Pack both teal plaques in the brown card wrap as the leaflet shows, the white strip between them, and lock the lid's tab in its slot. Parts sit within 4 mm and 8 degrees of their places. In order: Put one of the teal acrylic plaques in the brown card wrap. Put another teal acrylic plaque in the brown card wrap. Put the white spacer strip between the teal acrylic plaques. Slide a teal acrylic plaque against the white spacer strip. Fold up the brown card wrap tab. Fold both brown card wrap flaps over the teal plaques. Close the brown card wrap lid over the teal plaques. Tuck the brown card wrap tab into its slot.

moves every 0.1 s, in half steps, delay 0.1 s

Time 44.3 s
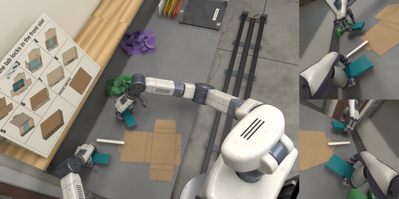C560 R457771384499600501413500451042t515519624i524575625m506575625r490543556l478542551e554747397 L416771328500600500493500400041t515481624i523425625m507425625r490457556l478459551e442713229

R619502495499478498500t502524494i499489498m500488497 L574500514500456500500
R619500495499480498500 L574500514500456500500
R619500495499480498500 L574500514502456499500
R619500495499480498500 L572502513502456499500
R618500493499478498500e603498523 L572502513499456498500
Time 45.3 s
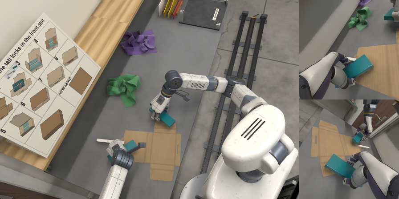C560 R497771382500600500428500431041t515519624i524575625m507576625r490543556l478542551e588751405 L451772335500600500560500420041t515481624i523425625m507425625r490457556l478459551e441716235

L572500513500456500500e498526577
L574500514500456500500e501524587
L575502513500456500500e506524598
L574504514499456498500
Rt502523495m499488497 L574504514499456498500
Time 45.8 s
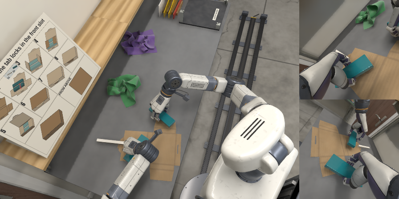C560 R497771382500600500428500431041t515519624i524575625m507576625r490543556l478542551e588751405 L468773338500600501584500446041t515481624i523425625m507425625r490457556l478459551e442722255

L574502514499456498500e525528606
L574502514498456501500e526506611
L574502514498456501500e533490616
Rt502522495i499490499m499489497 L574500514500456500500e533468613
L558500511499466498500e529460591
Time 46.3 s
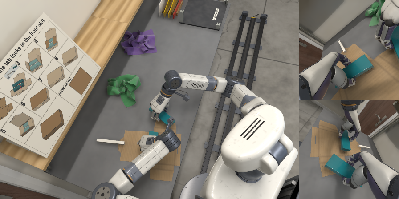C560 R497771382500600500428500431041t515519624i524576625m506575625r490543556l478542551e588751405 L485774341500600501598500480041t515481624i523425625m507425625r490457556l478459551e449724280

L532498506499480498500e517468552
L508500501
Rt502521495i499491498m500490497
Rt502520496
L500502500
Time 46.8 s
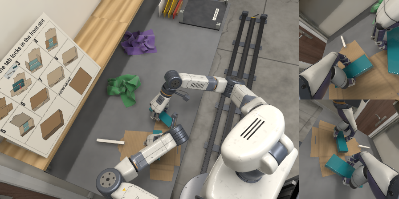C560 R497771382500600500428500431042t516519624i524576626m506575625r490543556l478542551e588751405 L489774342500600500599500489041t515481624i523425625m507425625r490457556l478459551e451720287

Rt501521495i499490498 L502516499e501492504
Rt501523495m500489497 L500530497e500484507
Ri499489498 L499534496e502482509
Rt501524494 L499530498501500502500t501483497i500508499m499508498e500488507
Lt500494499i500503499m500503499e502494506
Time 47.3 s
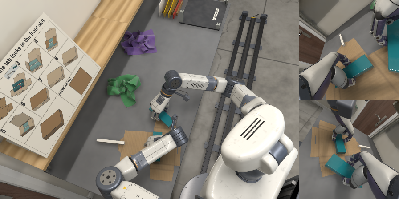C560 R497771382500600500428500431041t516519624i523576625m506575625r490543556l478542551e588751405 L489779341500600500599500489041t515481624i523425625m507425625r490457556l478459551e451718288

Rt501523494 L500506500t500501500i500499500m500499500
Lt500503500i500497500m500497500
Lt500505500i500495500m500495500
Lt500506500i500494500m500494500r500502504l500500503
Lt500504500i500497500m500497500r500501503l500501503
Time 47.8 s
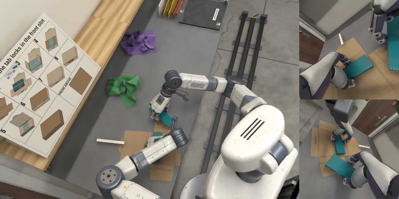C560 R497771382500600500428500431041t516519624i523576625m506575625r490543556l478542551e588751405 L489780341500600501599500488053t515487625i524419625m507419625r490458557l478459551e451717288

Lr500502507l501502506
Lr500500504l500501503
Lr500500504l500500503
Lr500500502l500500502
Lt500499500r500500502
hold
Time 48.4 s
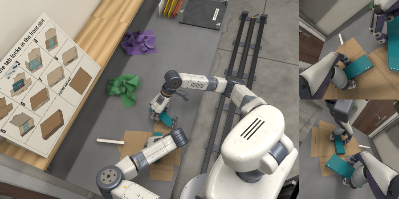C560 R497771382500600500428500431041t516519624i523576625m506575625r490543556l478542551e588751405 L489780341500600501599500488055t515488625i524418625m507418625r490459565l478460558e451717288

Lr500501501l501500501
L500488500r500501501e498480504
L500464500r500501501e498450511
L496448501500504500500l500500501e491428504
L487450502500510500500e488422494
L472466503500520500500t500497500i500502500m500501500e483432478
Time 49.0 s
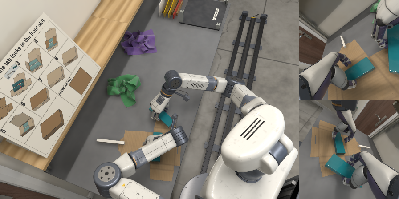C560 R497771382500600500428500431041t516519624i523576625m506575625r490543556l478542551e588751405 L488773342500600501599500486055t515488625i524418625m506418625r490460566l479461559e450706289

R500498500 L459480506500532500500t500492500i500504500m500504500r500499498l500500499
L450494507499540498500t500496500i500502500m500502500r500499500l500501500
L444498509500542500500t500501500r500500501
Rt500523495 L443500508500542500500t500502500i500501500m500501500
L443500508500542500500i500501500m500501500
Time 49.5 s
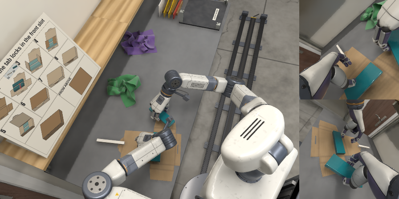C560 R497771382500600500428500431041t516519624i523576625m506575625r490543556l478542551e588751406 L477771343500600500590500457049t515485625i524421625m506421625r490460566l478461560e444698276

L443500508500544500500t500497500e480482427
L443502508501544502500t500492499i500503500m500503500r500500498l501499498e485480434
Rt501522495i500490499 L443500508501544502500t500497500i500502500m500502500r500500499l501500500
L445500507502542499500t500501500r500500501
L445502507502542499500t500502500i500501500m500501500r500500501l500500501
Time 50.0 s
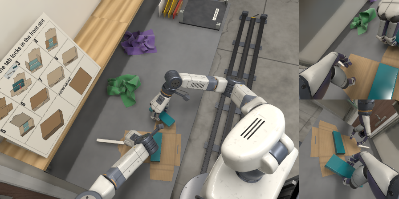C560 R497771382500600500427500431041t515519624i524575626m506575625r490543556l478542551e589751405 L465771345500600500572500431041t515480624i524424625m506423625r490460565l479461559e441694263

Rt501521495i499491498m500490497 L444500509502542499500
Rt501520496i499492498 L444500509500542500500t500497500i500501500m500501500
Rt501519496 L444500509500542500500t501492499i500503499m500503499r500500498l500500498
L445502507500544500500t500497500i500502500m500502500r500500499l500500499e502480476
Rt502521495i499491499m499489497 L443500508500544500500t500493499i500505500m500504500r500500498l500500499e502478483
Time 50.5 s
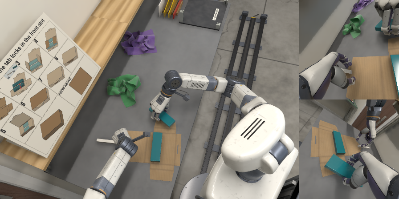C560 R497771382500600500428500431042t515519624i524576625m507576625r490543556l478542551e588751405 L451771347500600499541499409035t516476624i524426625m506426625r490460565l479461558e440691251

Rt502522495 L443500508500544500500t500501500i500500501m500500501r500500501l500500501e504474495
Ri499490499 L444500509500542500500t500503500i500500501m500501500e503480500
Rt501523495i499490498m500488497 L443500508501542502500t500504501i501500500
L443502508501542502500i500501500m500501500
L444500509503544500500t500498500i500503499m500501500
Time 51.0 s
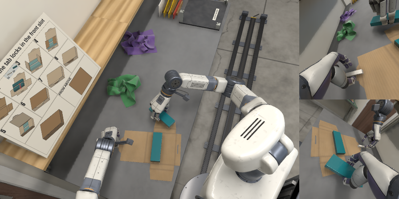C560 R497771382500600500428500431041t515519624i524576625m506576625r490543556l478542551e588751406 L437771350500600499507500400035t515478624i524428626m506428625r490460566l478461559e440689251

Rt502522495m499489497 L444502509500544500500t500493499i499505499m500503499r500500498l501500499
L455500507502536499500t500499500i500501500m500501500r500500501l501500500
L477500503500522500500r500500501
Ll500500501
hold
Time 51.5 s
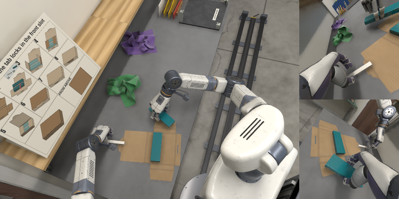C560 R497771382500600500428500431041t515519624i524576625m506576625r490543556l478542551e588751406 L429772351500600500484500401032t515476624i524430626m506429625r490460566l479461559e439699251

hold
L501522502
L501542502500498500500t500499500i500501500
L501554502t500494499i500503499m500502499r500500499l500500499
L500546500t500498500i500502500m500503500r499500500l500499500e500522510
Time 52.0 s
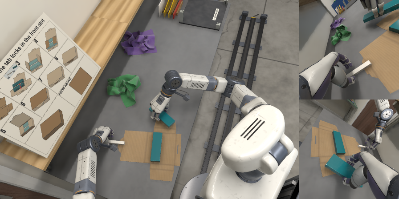C560 R497771382500600500428500431041t515519624i524576625m506576625r490543556l478542551e588751405 L429776351500600500484500401031t515476624i524430626m506429625r490460566l479461560e439701252

L500528500t500494499i500503500m500503500r500500499l500500499e500512507
Lt500501500i500499500m500499500r500500501l500500501e501500502
Re502494499 L500500500i500499500m500500501r500500501
L502500499t500498500i500505500m500504500r500500501
Li500504500
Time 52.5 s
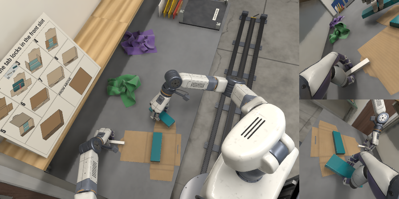C560 R498771382500600500428500431041t515519624i524576625m506576625r490543556l478542551e589751405 L429781351500600500485500401025t515473624i524433625m506432625r490460567l478461560e439704253

Lt500497501i500505500m500505500r500500499
Lt500497500i500505500m500505500
Lt500497500i500505500m500505500
Lt500496500i500505500m500505500
Li500504500m500505500
